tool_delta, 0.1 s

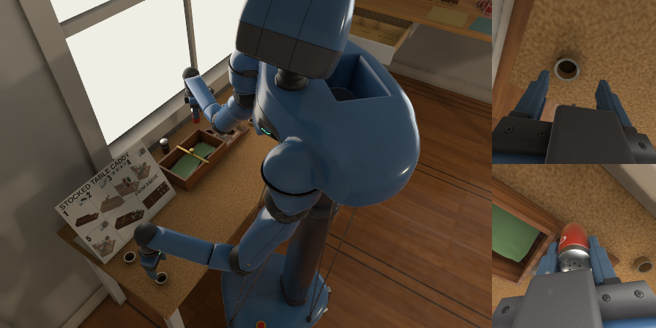R -243 1141 1386, 0 100 0, -22 0 98, 41. L -309 1202 590, 0 100 0, 24 0 97, 67. Base. Camera 2050, 1 74 67, 100 -1 0

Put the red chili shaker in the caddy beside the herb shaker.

R489496499500500483461 L500500500 B500500500
